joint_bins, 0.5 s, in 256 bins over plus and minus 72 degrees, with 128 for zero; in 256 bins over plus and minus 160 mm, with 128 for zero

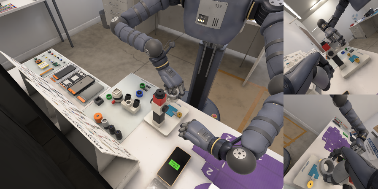R joints 67 31 -76 108 79 -61 -11, 458 14 170, 0 0 -100, 13 99 0, 52, tips 15 11 124, 24 78 125, 6 78 125, -10 43 56, -22 41 51. L joints 64 29 -62 43 131 -90 -98, 595 153 148, -12 -49 -87, 21 84 -50, 0, tips 21 -44 80, 17 -48 124, 6 -44 74, -10 -40 66, -22 -39 60. Torso joints 742. Base. Camera 942 232 754, -50 -42 -75, -59 80 -5

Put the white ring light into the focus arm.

128 128 128 128 128 128 128 166 128 112 129 129 138 128 128 138 129 128 128 128 128 128 128 128 128 128 128 128 128 128 0 128 128 128 128 128 128 128 128 128 128 128 128 128 128 128 128 128 128 128
